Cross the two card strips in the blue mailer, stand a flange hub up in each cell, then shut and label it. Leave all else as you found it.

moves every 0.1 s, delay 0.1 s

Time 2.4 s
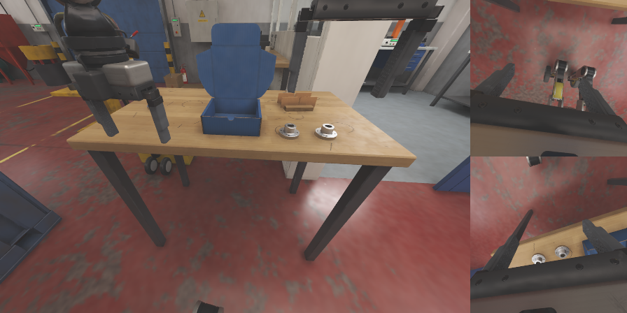C538 R536517311500600500402500521110e582476257 L450541317500600500598500479110e396483270 E512538

hold
R500499500 L500498500
R500495500e500495500 L500495500e500495500
R500489500e500488500 L500489500e500488500
R500483500e500482500 L500484500e500483500
R500479500e500480500 L500479500e500480500
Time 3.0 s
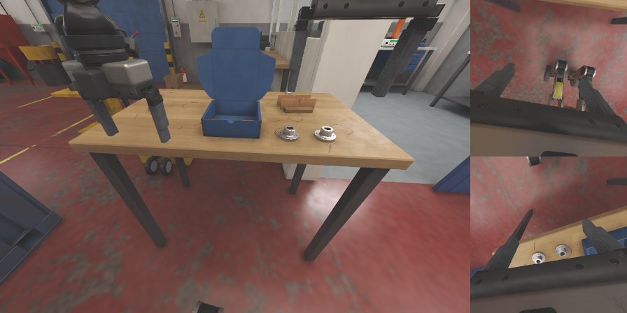C538 R536517311500600500402500521110e582476257 L450541317500600500598500479110e396484270 E512538

R500475500e499478500 L500475500e500478499
R500474500e499478500 L500474500e501477499
R500477500e499479500 L500477500e500478500
R500479500e500479500 L500479500e500479500
R500479500e500479500 L500480500e500479500
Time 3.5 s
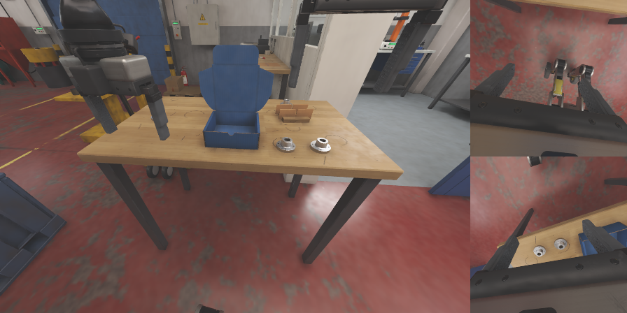C538 R536516311500600500402500521110e582475257 L450539317500600500598500479110e396483270 E512538

R500478500e500479500 L500479500e500479500
R500480500e500479500 L500480500e500479500
R500480500e500479500 L500479500e500479500
R500479500e500479500 L500478500e500479500
R500479500e500479500 L500479500e500479500
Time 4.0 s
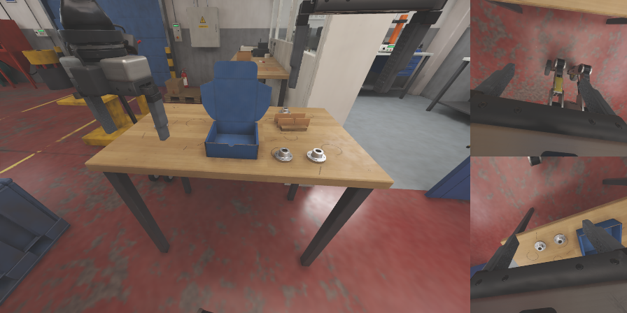C538 R536516311500600500402500521110e582476257 L450539317500600500598500479110e396484270 E512538

R500479500e500479500 L500480500e500479500
R500479500e500479500 L500480500e500479500
R500479500e500479500 L500479500e500479500
R500479500e500479500 L500479500e500479500
R500479500e500479500 L500479500e500479500
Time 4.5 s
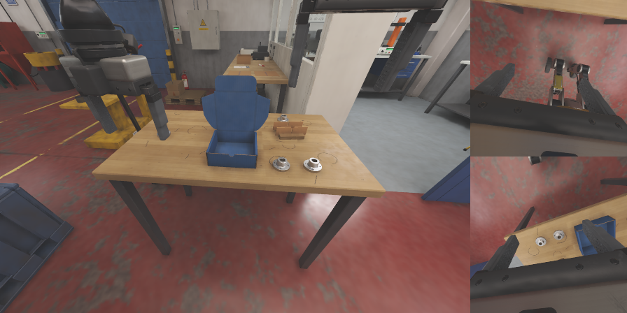C538 R536515311500600500402500521110e582476257 L450539317500600500598500479110e396484270 E512538

R500480500e501479500 L500480500e500479500
R500480500e501479500 L500480500e500479500
R500480500e501479500 L500480500e500479501
R500483500e501479500 L500483500e499480501
R500488500e502483500 L500488500e499484501
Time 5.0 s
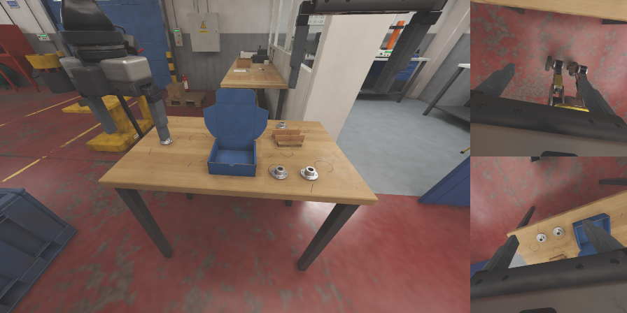C538 R536516311500600500402500521110e582477257 L450540317500600500598500479110e396484270 E512538

R500494500e501491500 L500493500e499491501
hold
hold
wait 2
R500499500
B501500503
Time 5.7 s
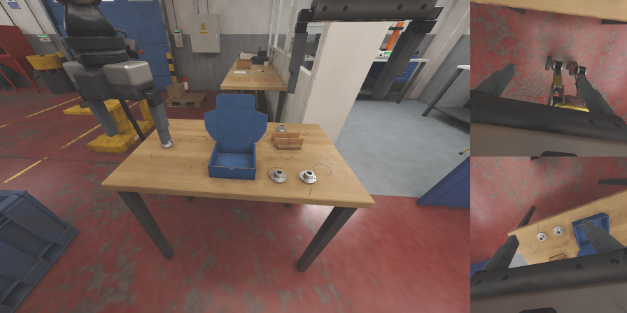C538 R536518311500600500402500521110e582476257 L450541317500600500598500479110e396483270 E512538

B505500513
B511500528
L499501501 B517501542
R499500502 B522501554
B525501564
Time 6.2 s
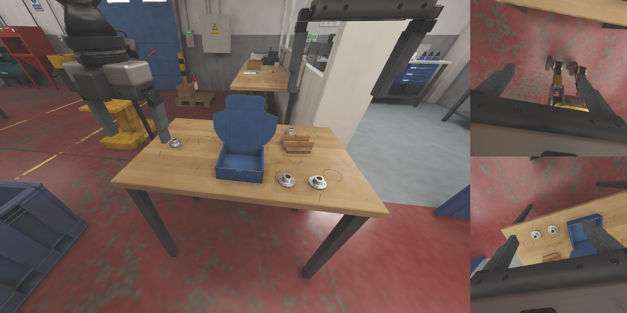C538 R536517311500600500402500521110e582476257 L450541317500600500598500479110e396483270 E512538

L499500500 B528502571
R499500500 B529502574
B529502574
B528502572
L500499499 B526502566
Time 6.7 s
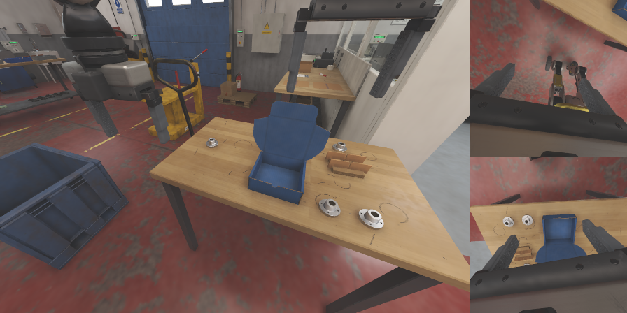C538 R535517311500600500402500521110e582476257 L450541317500600500598500479110e396484270 E512538

B523501558
B518501546
R501500499 B513501533
B507500519
R501500499 L501500500 B504500503
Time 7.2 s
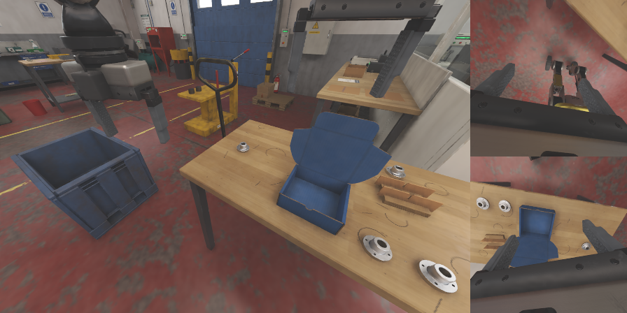C538 R535517311500600500402500521110e582476257 L450541317500600500598500479110e396484270 E512538

B510500486
B522499470
R502501502 L502501503 B534498456
B544498443
R502500501 B550497434
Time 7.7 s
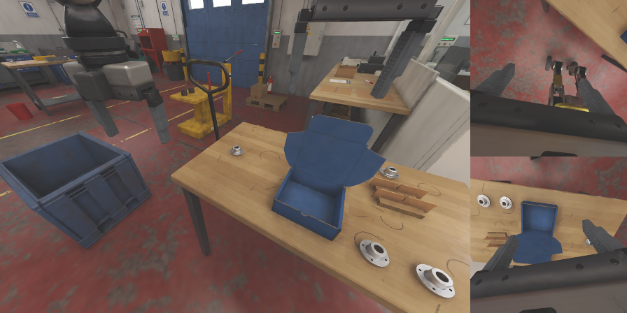C538 R536517311500600500402500521110e583476257 L451541318500600500598500479110e396483270 E512538

B553497430
B553497430
L501499500 B550497434
B543497443
B534498455
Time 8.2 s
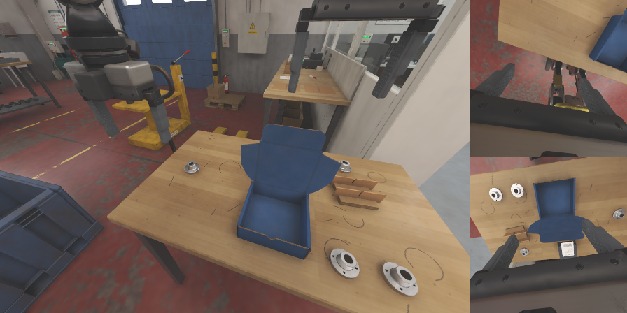C538 R536517311500600500402500521110e583476257 L451541317500600500598500479110e396483270 E512538

B523499469
L498500498 B511500485
R498499498 L497500498
R498499498
hold
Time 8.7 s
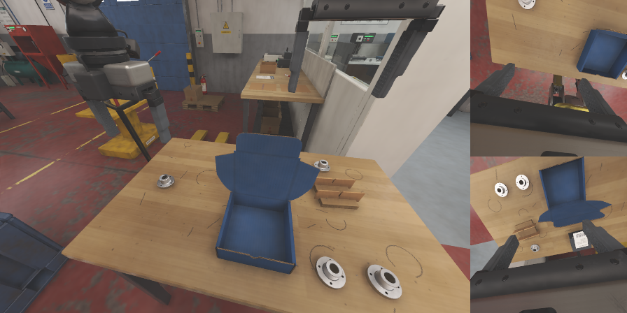C538 R536517311500600500402500521110e582476257 L450541317500600500598500479110e396483270 E512538

hold
hold
hold
hold
E495503
E478512
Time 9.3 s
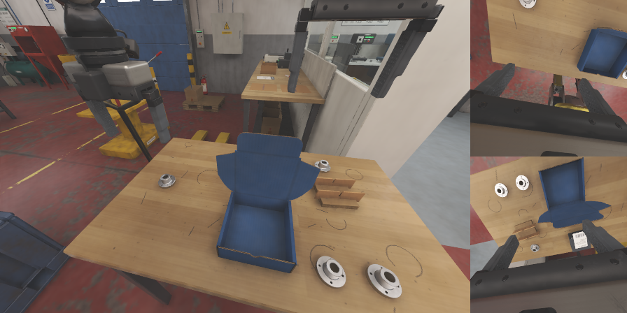C538 R536517311500600500402500521110e582476257 L450541317500600500598500479110e396483270 E512538

E458523
E449528
E460522
hold
hold
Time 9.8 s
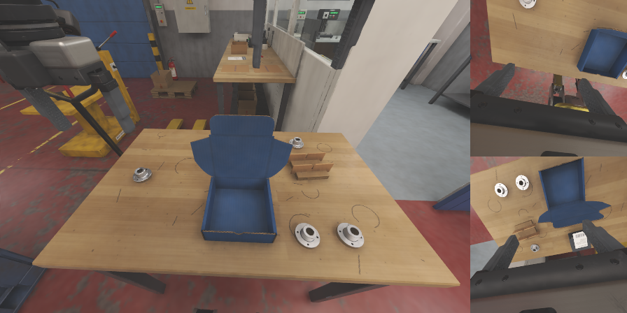C544 R520515317500600500400500503110e576473273 L435539308500600500600500497110e390481252 E502544

hold
hold
hold
hold
R508510506501507500460 L500507493500495493460
R516521512503515499460 L500515486499490486460
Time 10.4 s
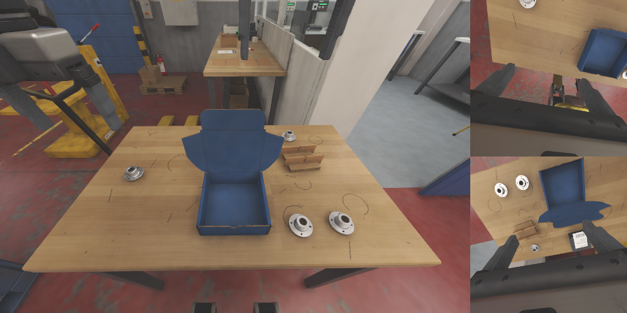C545 R518515318500600500400500501108e574473276 L433538306501600500600499500109e389481249 E500545

R523532517504521499460 L500522481497485479460
R526538520504525500460e517507499 L503525480496482475460
R527542522504525501476 L508526483495481473469
R525542521505524501500 L513524488494481474500
R524543521504523501500 L520523495492482474500
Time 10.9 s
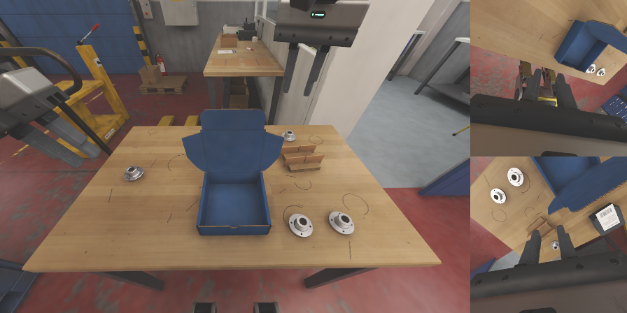C545 R531534328502600507409499541029e582477276 L435551297542591501586460531025e373505238 E500545

R523544521503522501500e515520511 L526522501491482474500
R523546521503521502500e518529516 L532521506489482474500
R523546520502521502500e519532515 L537519511487482475500
R522543518501520502500e515530513 L539516513486484476500e505529505
R519540517501519502500e510526511 L540513515487486478500e510543512
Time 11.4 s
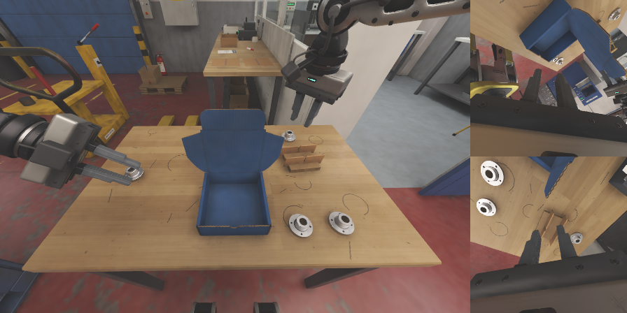C545 R544560340502599510435494576029e592492283 L453562300580559506541438567025e370543237 E500545

R518540518500520503500e509528511 L544512516485488478500
R520542519499521503500e506528512 L549512516482489477500
R523545519498522503500e503528513 L553511513479490476500
R523545519496523502500e501534514 L553509507477492477500
R521541517495522502500 L550508498475495479500
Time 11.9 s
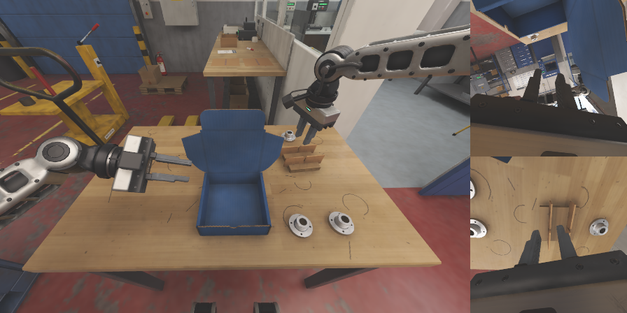C545 R554581348501600507466494594029e595504288 L477568306596527508506454589025e379565245 E500545

R517534514495519502500 L547508490473498481500
R511522510496512501500 L540507484474501484500
R505510504498505500500 L530505483478503488500
L519503487485503493500
L508502493493502497500
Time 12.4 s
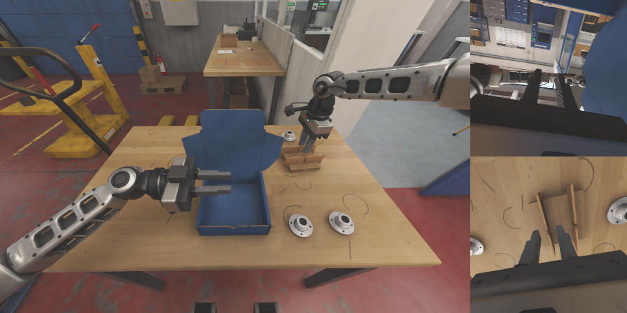C545 R560594354500600500489500599029e593516294 L498571300600501502498497600025e392582248 E500545

hold
L500500500
hold
R502507499
R506519496
R508528494
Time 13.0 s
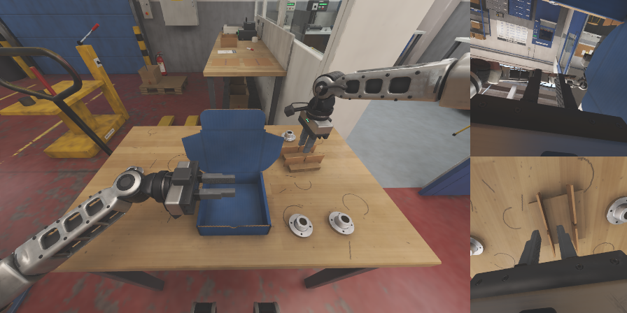C545 R560594354500600500489500599029e593516294 L499571299600500501499500600025e394583248 E500545

R505530497
R501526499
R499520500
R500512500
hold
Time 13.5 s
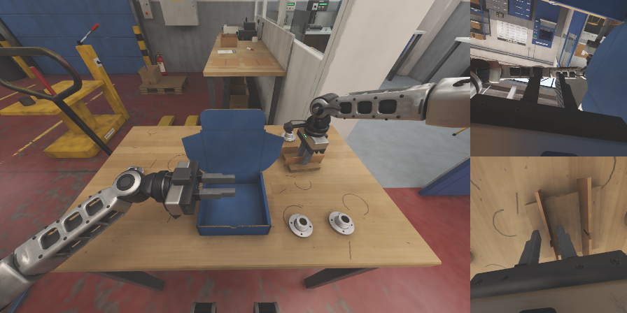C545 R562608352500600500489500599029e593523294 L499571299600500501499500600025e394583248 E500545

R500500501500500500471
hold
R500500500
hold
R500492500
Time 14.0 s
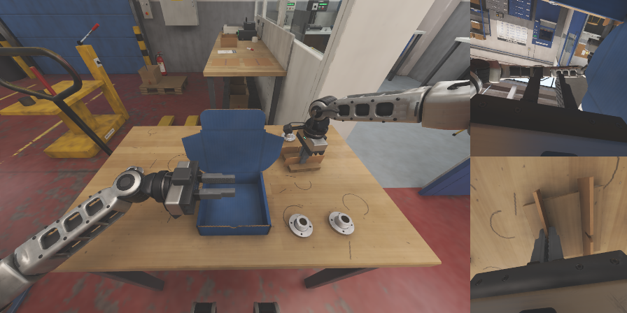C545 R562609352500600500489500599004e593523295 L499571299600500501499500600025e394583248 E500545

R500479500
R499470498500500504500
R498471493499500509500
R494475482498500516500e525492480
R489479467497501524500
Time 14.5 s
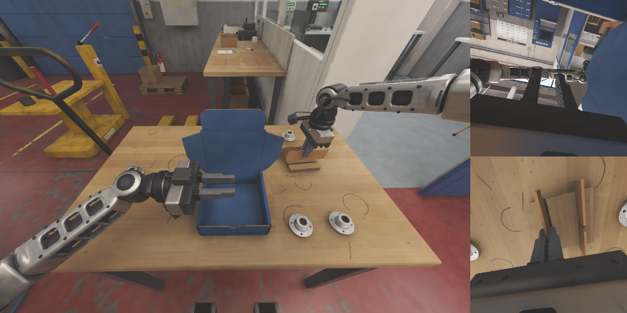C545 R562599351494600500489500599003e597519291 L499571299600500501499500600025e394583248 E500545

R484480456497501528500
R480480452497502529500
R474479454497503529500
R469478457497503530500
R464477461498503531500
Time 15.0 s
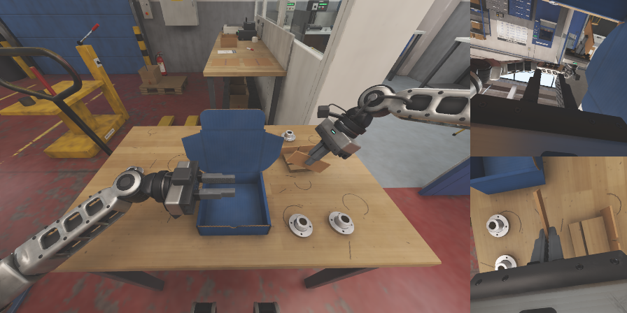C545 R553587330449586497492499600003e616522272 L499571299600500501499500600025e394583248 E500545

R460476465498503532500
R457475468498502532500e511514479
R456475470498502532500e506513486
R456475472499502532500e503515491
R457475472499502532500
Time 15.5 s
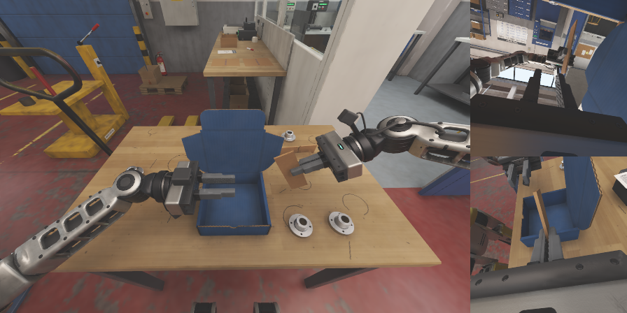C545 R532574312411545498497499600003e624530258 L499571299600500501499500600025e394583248 E500545

R462477475499501528500
R469482478499501523500
R479488485499500515500
R491495493499500507500
R498499499500500502500
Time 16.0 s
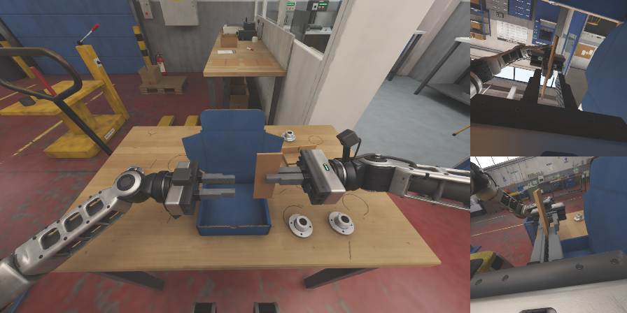C545 R514564300400502499499500600003e623540258 L499572299600500501499500600025e394583248 E500545

hold
hold
L513500500
L525500501
L527500501
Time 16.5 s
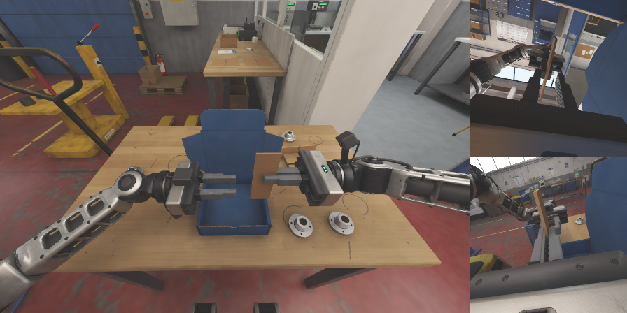C545 R513564299400500499499500600003e623541259 L501572299600500501499500600025e395584249 E500545

L523501501
L519500500
L516500500
L510500500
hold
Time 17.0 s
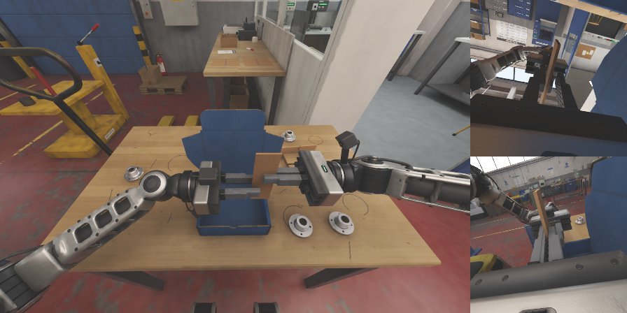C545 R513564299400500499499500600003e623541258 L513572299600500501499500600025e402587256 E500545

hold
hold
L500500500500500500475
hold
hold
hold
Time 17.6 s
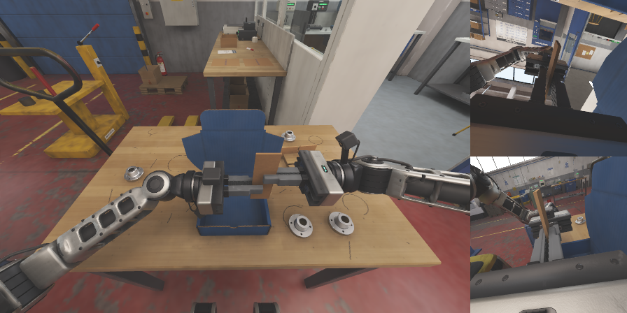C545 R513564299400500499499500600003e623541258 L514572299600500501499500600003e403587256 E500545

hold
hold
R500500500500500500525
hold
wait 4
R508500500
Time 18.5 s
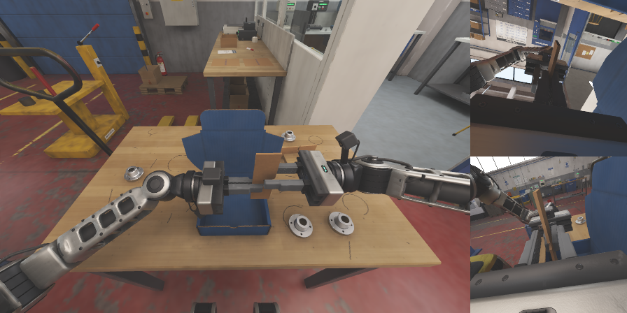C545 R513564299400500499499500600028e623541259 L514572299600500501499500600003e403587256 E500545

R522500500
R531502503500500495500 L499500500504499502500
R530506507501499487500 L496501501511496504500
R526511516502498479500 L493501502519493505500
R525517530502498473500 L491502502526491506500
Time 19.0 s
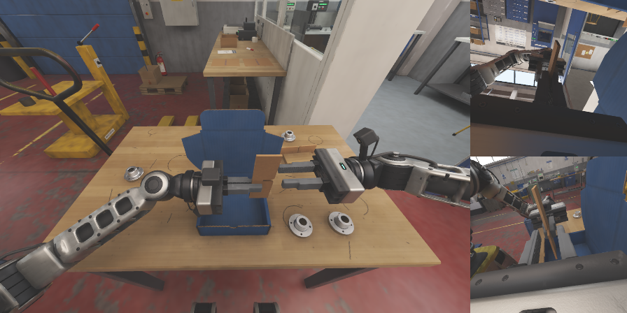C545 R524565300400508499499500600028e625537252 L513572299600502503497493600003e401586256 E500545

R524520541502499471500e494486523 L490501503530491508500
R523521546502499471500e489485532 L490501503531491508500
R522521548501499472500e484484536 L489501503532492508500
R522522548501499473500 L489500502532493507500
R523521548502499473500 L490499503532494507500
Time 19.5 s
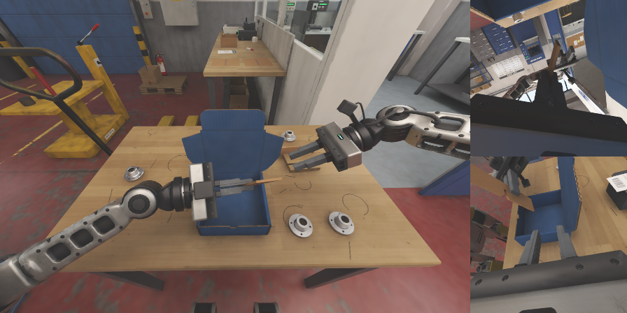C545 R537575321417556497495498600028e621529264 L508572301597508522487441580003e394583251 E500545

R523520548502499472500 L490499502532494507500
R524520548502499472500 L490498502532494507500
R525520547502498471500 L489498502532495506500
R527520547502498470500e457486538 L490498502532497506500
R528519547502498469500 L490498502532497506500
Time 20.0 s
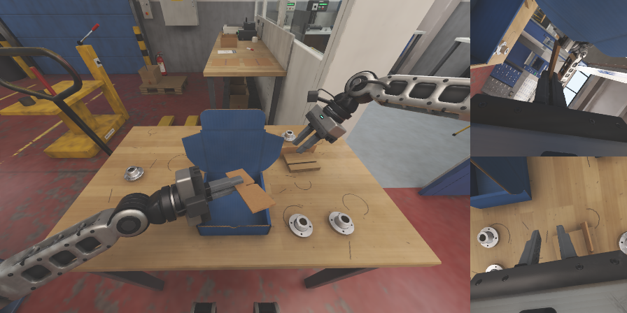C545 R550585347455589498492498600028e606522284 L502571302593502536490406531003e389579246 E500545

R526516543502498472500 L489497501533497506500
R521514535502498476500 L490497501533498506500
R514510523502499484500 L490497501533499505500
R505506510501499493500 L490496500533499505500
R501503502 L490496499533499505500
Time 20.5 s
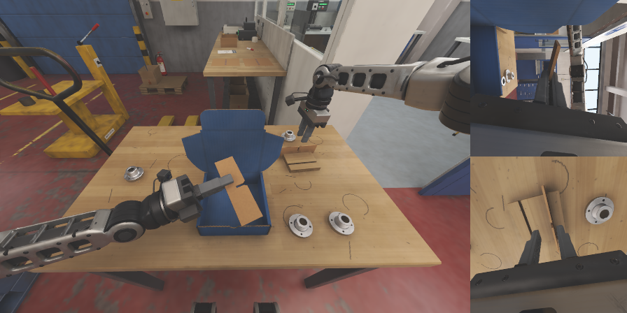C545 R562592367498600500489500599028e584521299 L497570303592489538500404471003e381564254 E500545

L491497499532500505500
L491497500532501504500
L490497500533501504500
R500501499 L490497499533501504500
L491498499533502504500
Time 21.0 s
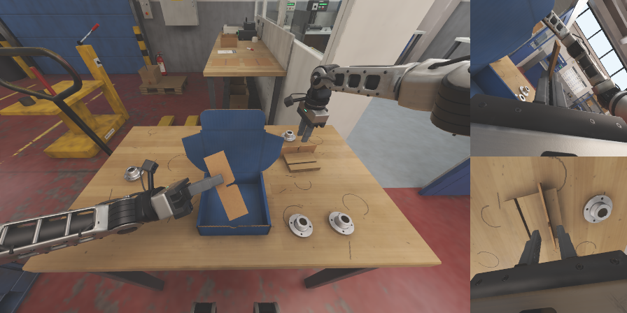C545 R563593367500600500489500599028e583522300 L491568302594475525507444418003e379559256 E500545

L491498499533503503500
L491498498533503503500
L490498498533504503500
L490498499533505503500
L490499499533505502500
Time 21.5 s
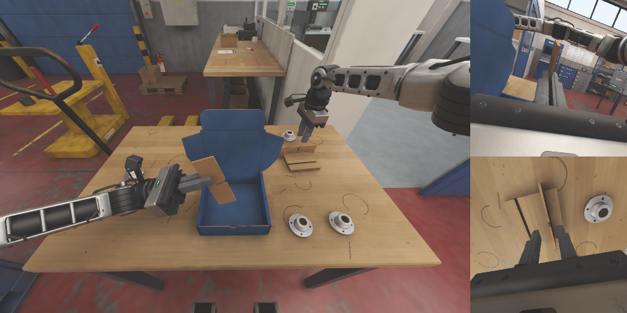C545 R563593367500600500488500599028e583522300 L486567301596472505504496400003e379558258 E500545

L490499498532505502500
L490500498532506502500
L490500498533507503500
L490501499533508503500
L489502499532509502500
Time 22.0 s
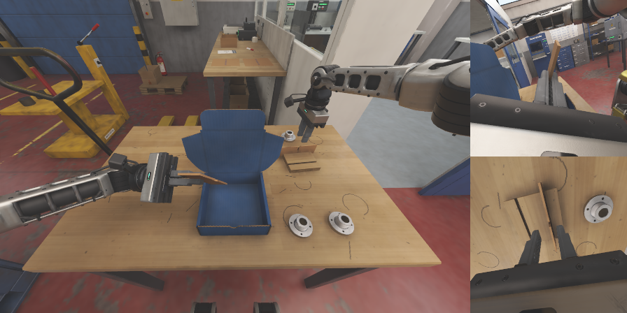C545 R563593367500600500488500599028e583522300 L481567300596481479493554416003e380557262 E500545

L489502499531510502500
L489503499531510503500
L489503499531511503500
L489504499531512503500
L488504499531512504500
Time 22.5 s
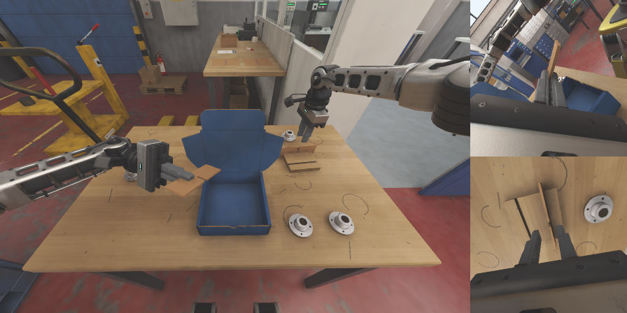C545 R563593367500600500488500599028e583522300 L475568300590504457478590463003e382554267 E500545

L488504500531513504500e500487508
L488505501530514505500
L488506501529514506500
L487506501529515506500
L486506501528516507500
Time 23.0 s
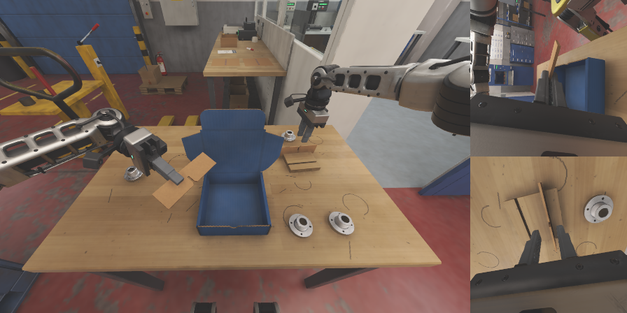C545 R563593367500600500488500599028e583522300 L468571300576539448469592523003e383548271 E500545

L486506502528516508500
L486506503527516509500
L485506504526517511500
L485507504526517512500
L485507504525517514500
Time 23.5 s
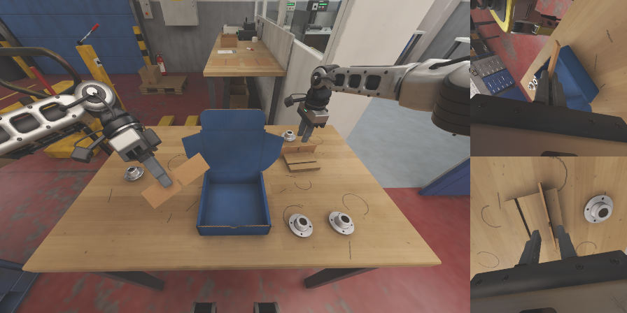C545 R563593367500600500488500599028e583522300 L460574301553574457472562573003e382543273 E500545

L484506504524517515500
L484506504523517517500
L483506505522517519500
L485504505519515518500
L487503504516511516500
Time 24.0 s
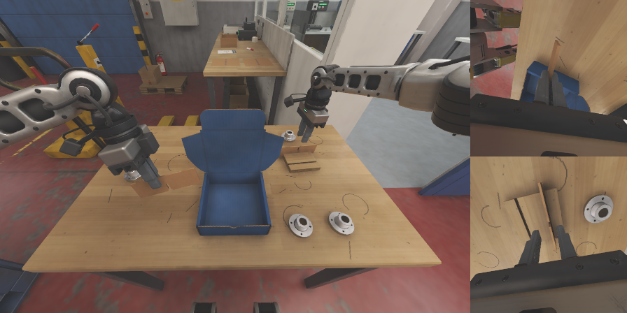C545 R563593367500600500488500599028e583522300 L451578304514598488491513599003e383538275 E500545

L491502502510507511500
L496501501504503505500
hold
L500500500500500500500
L500500500
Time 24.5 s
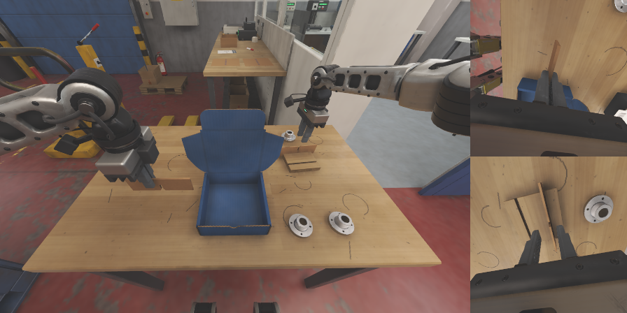C545 R563593367500600500488500599028e583522300 L448578305500600500499500600003e384537276 E500545

R500507500
R500520501
R500530501
R500531500500499499500
R500526500
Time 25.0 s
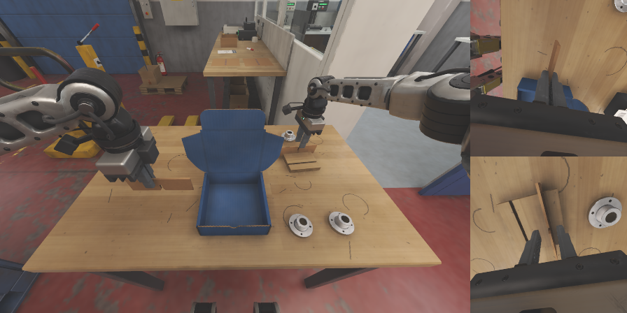C545 R563603367500600500488500599028e581528301 L448578305500600500499500600003e384537276 E500545

R500520500
R500512500
R500505500
R500501500500500500472
R500500500
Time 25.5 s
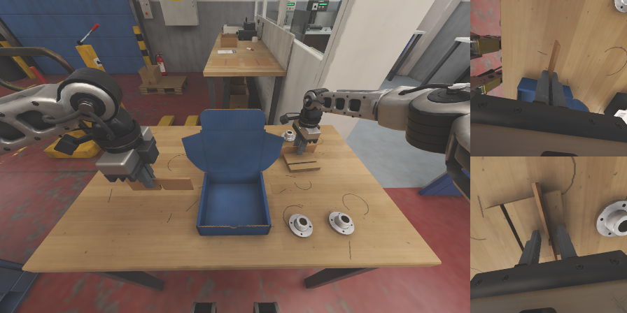C545 R563609367500600500488500599024e580531301 L448578305500600500499500600003e384537276 E500545

hold
hold
R500491500500499500500
R500477500500496500500
R498464493500489500500
